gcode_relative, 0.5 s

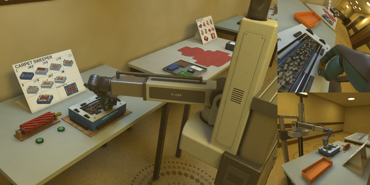R 627 140 84, 0 0 -100, -6 -100 0, 20, tips 15 29 122, 24 64 123, 6 65 122, -8 30 75, -17 31 66. Base. Camera -285 1101 912, 52 -71 -48, -78 -62 8

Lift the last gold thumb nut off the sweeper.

G91 G1 X-0.6 Y0.8 Z-0.3 A0.1 B0.1 C59.8 S5.3
M100 (ring) 0.4 -1.9 -6.4
M100 (little) 0.8 -1.3 -6.5
